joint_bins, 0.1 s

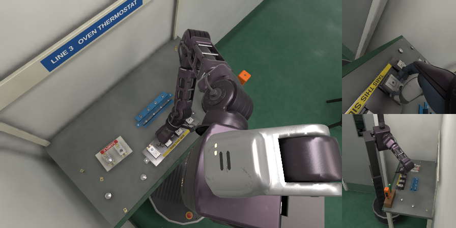R joints 41 60 -123 116 -35 -28 77, 196 -147 854, 0 0 -100, 50 87 0, 25, tips 13 19 104, 20 56 105, 5 56 105, -8 35 47, -18 35 43. Torso joints 854. Base. Camera 186 53 1824, 1 -32 -95, -97 -23 6

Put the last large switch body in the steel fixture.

128 128 128 128 128 128 128 30 128 128 128 128 128 128 128 128 128 128 128 128 128 128 128 128 128 128 128
